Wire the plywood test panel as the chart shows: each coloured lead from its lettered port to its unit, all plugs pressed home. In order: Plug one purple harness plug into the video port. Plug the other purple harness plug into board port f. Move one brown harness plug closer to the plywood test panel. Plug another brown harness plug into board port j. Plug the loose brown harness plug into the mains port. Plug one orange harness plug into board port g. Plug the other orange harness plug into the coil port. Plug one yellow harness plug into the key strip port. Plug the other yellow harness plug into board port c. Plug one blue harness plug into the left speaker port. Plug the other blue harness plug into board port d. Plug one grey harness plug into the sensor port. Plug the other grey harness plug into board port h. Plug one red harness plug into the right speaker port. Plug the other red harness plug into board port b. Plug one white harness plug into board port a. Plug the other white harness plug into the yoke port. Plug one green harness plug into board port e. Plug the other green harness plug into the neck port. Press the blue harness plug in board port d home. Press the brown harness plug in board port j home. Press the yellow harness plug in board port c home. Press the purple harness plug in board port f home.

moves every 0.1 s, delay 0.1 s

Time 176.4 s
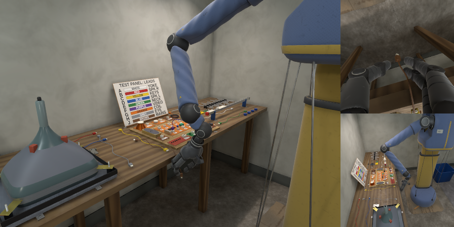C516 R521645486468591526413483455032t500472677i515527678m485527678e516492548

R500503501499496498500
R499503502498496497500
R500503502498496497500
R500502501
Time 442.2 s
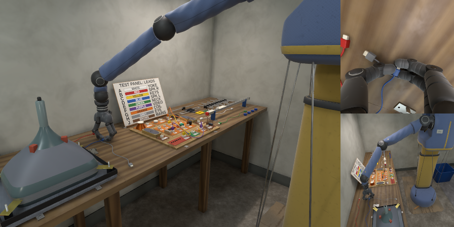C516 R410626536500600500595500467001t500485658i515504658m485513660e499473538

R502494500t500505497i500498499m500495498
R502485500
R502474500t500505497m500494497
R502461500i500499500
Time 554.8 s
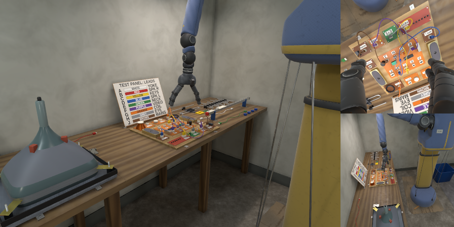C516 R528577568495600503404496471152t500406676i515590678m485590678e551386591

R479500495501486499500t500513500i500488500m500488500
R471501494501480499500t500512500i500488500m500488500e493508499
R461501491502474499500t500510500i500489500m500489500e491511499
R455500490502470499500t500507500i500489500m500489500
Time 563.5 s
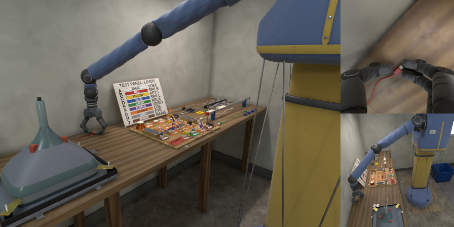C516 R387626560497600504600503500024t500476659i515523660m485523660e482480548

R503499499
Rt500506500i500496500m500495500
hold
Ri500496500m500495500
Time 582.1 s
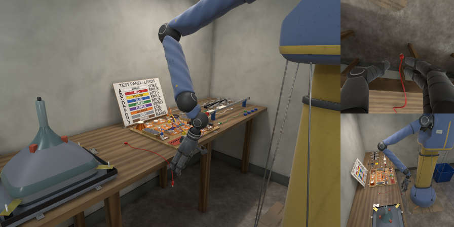C516 R516639474472595512445494417036t500470676i515529678m485529678e505482544

R492517499
R494509500
R497504500
hold
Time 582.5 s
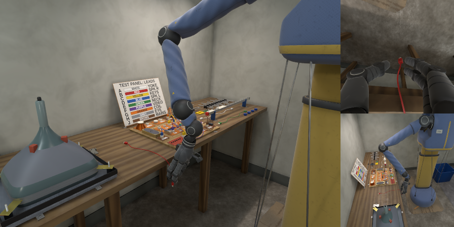C516 R513645474473596511444494417036t500470676i515529678m485529678e505484543

hold
hold
R498503500t500504500i500496500m500495500
R494507500499499500500
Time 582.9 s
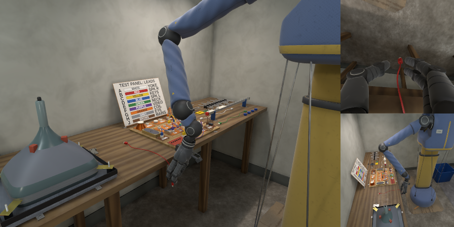C516 R512646474473596511444494417035t500470676i515528678m485528678e505484543

R491511500t500504500i500496500m500495500
R489513500498499500500t500501500i500499500m500499500
R492512500t500505499i500497499m500497499
R495509501t500501500i500499500m500499500
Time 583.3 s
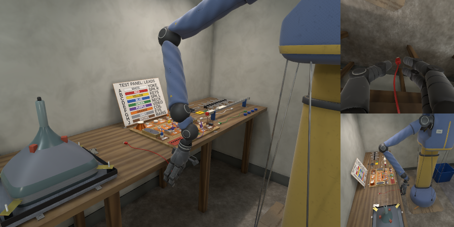C516 R508650474473596509446492416027t500475676i515525678m485524678e505485542

Rt500505499i500496499m500496499
R500501500t500501500i500500501m500499500
Rt500505498i500497499m500496499
Rt500502501i500498501m500498501
Rt500502501i500496501m500497501
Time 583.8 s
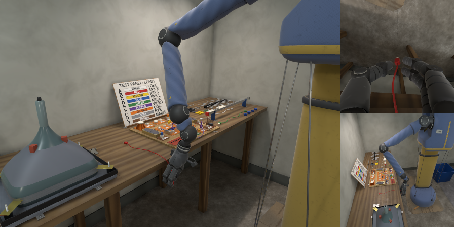C516 R508652474473596508446492416021t500478675i515523678m485521677e505486542

Rt500501502i500497501m500497501
Rt500504500i500495500m500495500
Rt500505500i500494500m500495500
Rt500505500i500495500m500495500
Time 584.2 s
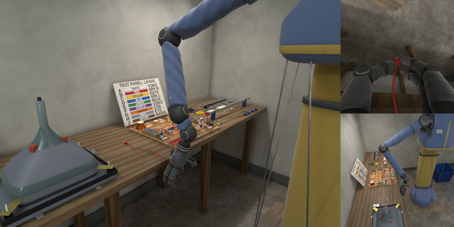C516 R508652474473596508446492416012t500482677i515518678m485517678e505486542

Rt500505500i500495500m500495500
Rt500500501i500499500m500495500
Rt500499500m500495500
Rt500502499i500497499m500499500
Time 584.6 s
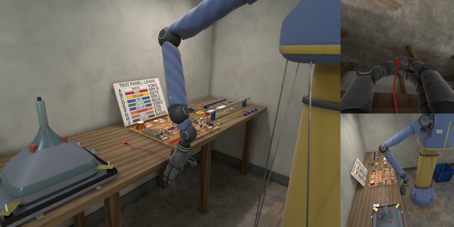C516 R508652474473596508446492416005t500485677i515515679m485511678e505486542

Rt500507497i500494498m500497498
Rt500511496i500491497m500495497
Rt500512495i500489496m500493497
hold
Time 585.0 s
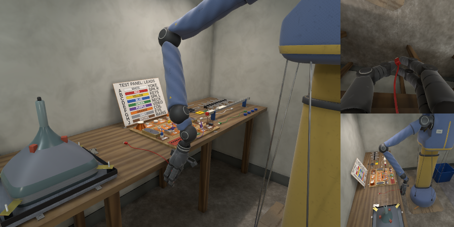C516 R508652474473596508446492416000t500488676i515515679m485506676e505486542

Ri500487495
hold
hold
R502496499t500510496i500485494m500498499
R503490498500499500500m500497499
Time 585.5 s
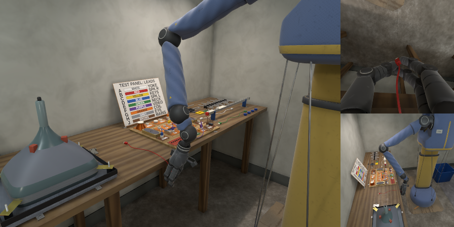C516 R508651474473596508446492416000t500489676i515515679m485503675e505486542

R504479497501498500500t500511496e496486506
R505469495501496499500e495480508
R505458495502493498500e495474513
R504451498502489496500e496467518
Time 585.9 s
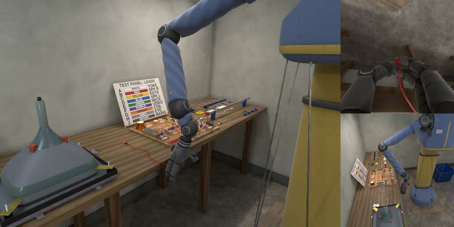C516 R509643472474596508448493415000t500489676i515515679m485503675e504481544

R500446502502485495500e498459524
R494443506501483494500e502452530
R489443512498484493500e509446537
R484445517496484492500
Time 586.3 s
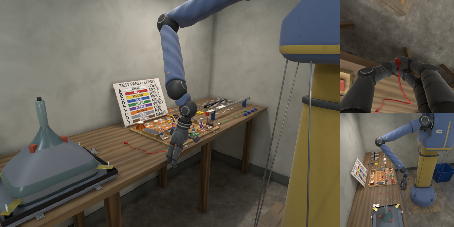C516 R508618474479598504468497405000t500489676i515515679m485503675e505460557

R481446520495485492500
R479446522494485492500
R478446522492485492500
R478446523492485492500
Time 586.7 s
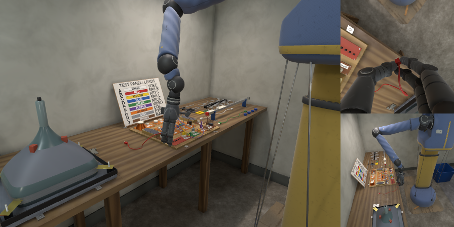C516 R500596482490599493489492401000t500489676i515515679m485503675e515438574

R478446523492485493500
R478447523491485494500
R476448524491485495500
R475449525492485496500
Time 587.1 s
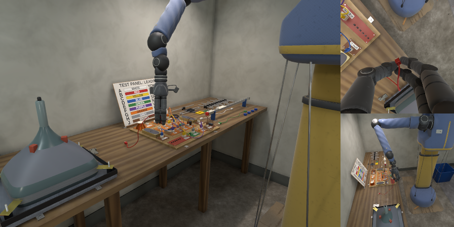C516 R491574491502598480509480402000t500489676i515515679m485503675e529421586

R474451527493485498500t500510495i500484493e527478517
R474453528494486500500e526482516
R472454529494486502500e524483514
R472454529494485503500e520484511
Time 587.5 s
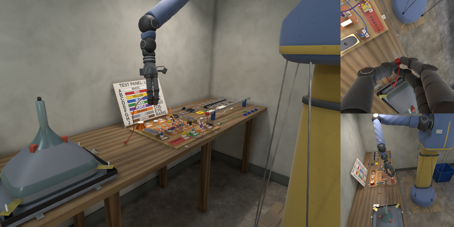C516 R481553502508596472528470409000t500489676i515515679m485503675e540412593

R472455529494485503500e516488508
R472455529494485503500e512490505
R472456529494485504500e510491504
R472455529495486504500e505494502
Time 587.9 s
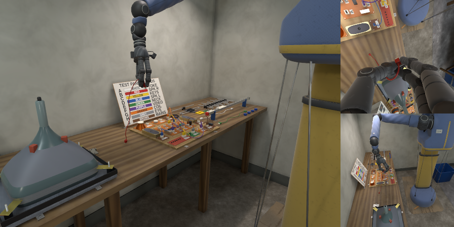C516 R469535514510593465548465420000t500489676i515515679m485503675e547407596

R475459526495488504500
R480466522496489503500
R486476516497492502500
R491484509498495501500
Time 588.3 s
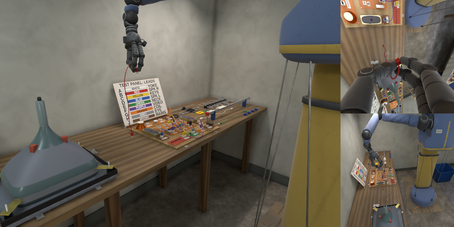C516 R459519524512591460563462432000t500489676i515515679m485503675e548405596

R496493504
hold
R502500500
hold
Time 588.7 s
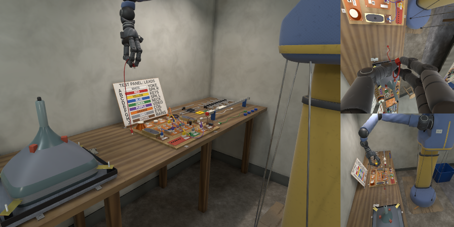C516 R457516526512591460565462434000t500489676i515515679m485503675e547405596

hold
hold
hold
R502500499
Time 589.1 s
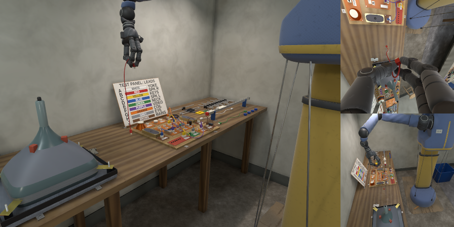C516 R457516526512591460565462434000t500489676i515515679m485503675e547405596

Rt500509496i500483493
hold
hold
hold
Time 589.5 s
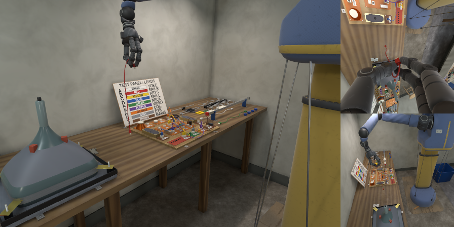C516 R457516526512591460565462434000t500489676i515515679m485503675e547405596

hold
R503500499
R507500496499499501500t500516493i500478490m500493496
R514500492497498501500t500522489i500473487m500488494
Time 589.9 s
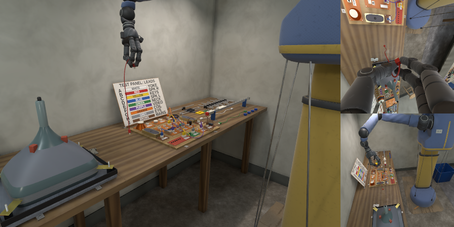C516 R457516526512591460565462434000t500489676i515515679m485503675e548404596

R524500485495496501500t500523488m500488493
R533501478493494501500i500472486
R543502471491493502500e521497509
R548502468489492502500e525498511
